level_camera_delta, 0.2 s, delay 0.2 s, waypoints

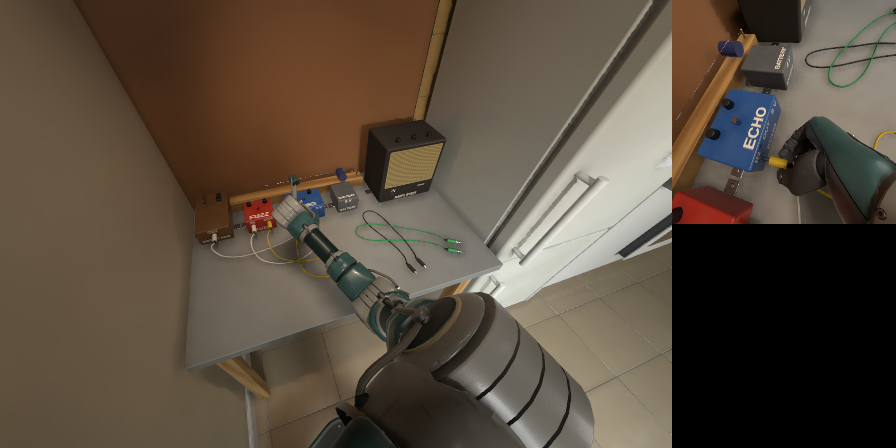R -129 641 602, -51 72 48, 86 42 28, 5, tips 7 33 123, 16 63 125, 7 43 72, -10 41 64, -22 39 59. Base. Head -46 47. Camera 684, 0 73 68, 100 0 0

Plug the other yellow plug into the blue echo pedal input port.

R498501499500500501506t508496501i500503500m500500500r500499502l500500500 B500500500
